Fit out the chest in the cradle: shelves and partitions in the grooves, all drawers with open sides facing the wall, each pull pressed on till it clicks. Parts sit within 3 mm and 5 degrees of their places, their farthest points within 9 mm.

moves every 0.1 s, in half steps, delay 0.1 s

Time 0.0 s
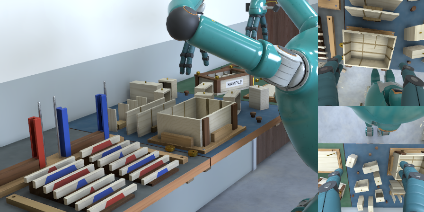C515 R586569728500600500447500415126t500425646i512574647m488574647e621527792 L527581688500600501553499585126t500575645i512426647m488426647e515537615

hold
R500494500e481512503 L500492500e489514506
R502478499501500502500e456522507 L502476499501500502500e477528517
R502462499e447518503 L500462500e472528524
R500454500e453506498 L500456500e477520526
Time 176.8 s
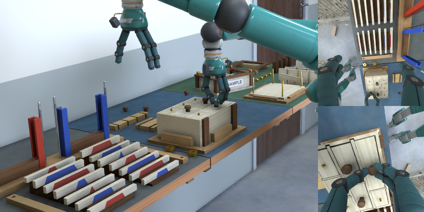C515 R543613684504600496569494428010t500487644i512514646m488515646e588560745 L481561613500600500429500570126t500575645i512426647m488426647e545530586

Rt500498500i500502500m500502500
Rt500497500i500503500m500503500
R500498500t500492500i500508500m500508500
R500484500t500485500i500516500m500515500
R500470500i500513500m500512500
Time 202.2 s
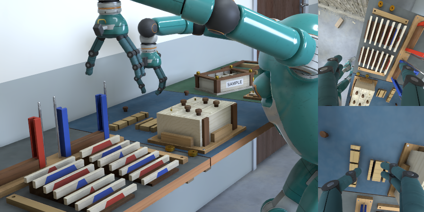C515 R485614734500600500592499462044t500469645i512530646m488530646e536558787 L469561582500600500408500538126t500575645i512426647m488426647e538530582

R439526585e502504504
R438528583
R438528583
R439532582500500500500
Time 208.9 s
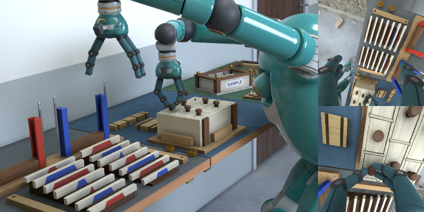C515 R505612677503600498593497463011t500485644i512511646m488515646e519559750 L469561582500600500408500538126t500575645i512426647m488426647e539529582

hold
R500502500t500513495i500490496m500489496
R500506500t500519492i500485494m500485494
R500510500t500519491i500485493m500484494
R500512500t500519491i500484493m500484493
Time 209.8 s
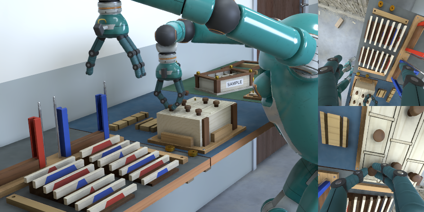C515 R505614677503600499593497463009t500486644i512510645m488514645e519560750 L469561582500600500408500538126t500575645i512426647m488426647e539529582

hold
R500508500t500514494i500489496m500488496
R500500500t500500501i500500501m500500501
R500500500t500499500i500501500m500501500
R500500500t500498499i500502499m500502499
Rt500497499i500503499m500503499
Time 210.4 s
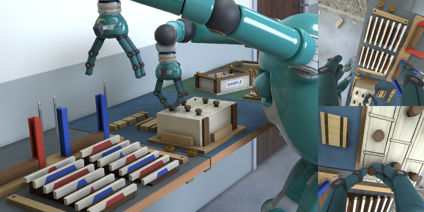C515 R505613677503600499593497463013t500484645i512512646m488516646e519560750 L469561582500600500408500538126t500575645i512426647m488426647e538529582

R500498500t500492500i500511500m500508500
R500484500t500485501i500519500m500515501
R500470500t500489501i500515501m500511501
R501464506501504502500i500508501
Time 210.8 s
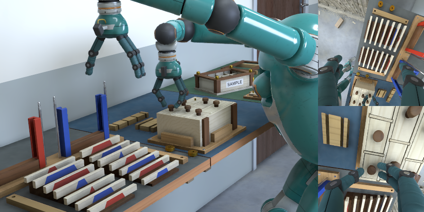C515 R505611677503600499593497463036t500473645i512526646m488527646e519559750 L469561582500600500408500538126t500575645i512426647m488426647e539529582

R504468516501510502500
R507480544501524502500e512480544
R509492572502540504500
R512500595502552504500
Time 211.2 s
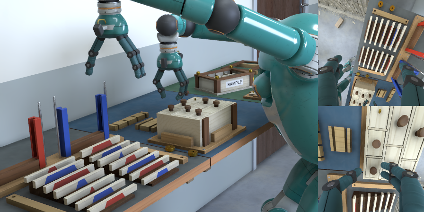C515 R506606683501600499587499451043t500470645i512530647m488530647e520555754 L469561582500600500408500538126t500575645i512426647m488426647e539529582

R516506607501558502500
R516510611500562500500
R513512611500562500500e558494601
R513514611502562499500e565488592
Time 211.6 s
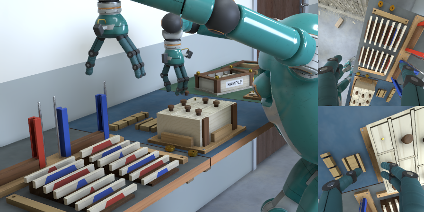C515 R509607706499600499558500419043t500470645i512530647m488530647e528555775 L469561582500600500408500538126t500575645i512426647m488426647e539529582

R515514610501562497500
R515512610500562500500
R516520611500562500500
R513516611500562500500
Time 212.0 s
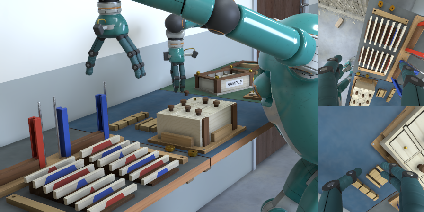C515 R512610730500600500516500401043t500470645i512530647m488530647e544553794 L469561582500600500408500538126t500575645i512426647m488426647e538529582

R515516610499560498500
R515518610499560498500
R515518610502562499500
R515518610502562499500
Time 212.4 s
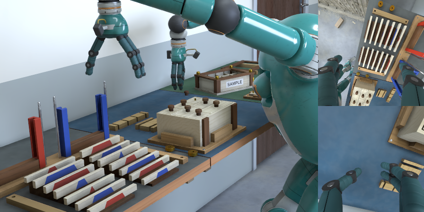C515 R515614754500600499471499404043t500470645i512530647m488530647e564550807 L469561582500600500408500538126t500575645i512426647m488426647e538529582

R513518609500560500500
R513520609500560500500
R514520608500562500500
R514520608500562500500
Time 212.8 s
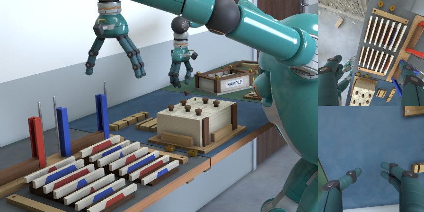C515 R518618777500600500431500427043t500470645i512530647m488530647e580545812 L469561582500600500408500538126t500575645i512426647m488426647e538529582

R515522610500560500500
R515522610500560500500
R514522608500560500500e528496501
R513524606502560499500
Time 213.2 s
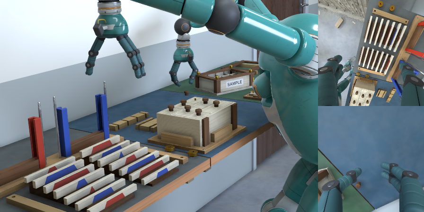C515 R521622801500600499406500465043t500470645i512530647m488530647e591541813 L469561582500600500408500538126t500575645i512426647m488426647e538529582

R512526604500558500500
R511524594500552500500
R509522577500542500500
R507518551502528499500
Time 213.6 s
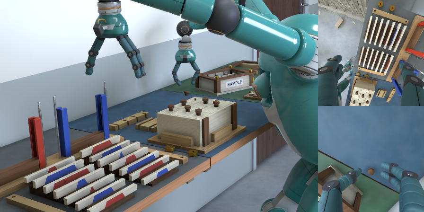C515 R524627822500600499400500505043t500470645i512530647m488530647e593541813 L469561582500600500408500538126t500575645i512426647m488426647e538530582

R504514529502516499500
R501508511501508502500
hold
hold
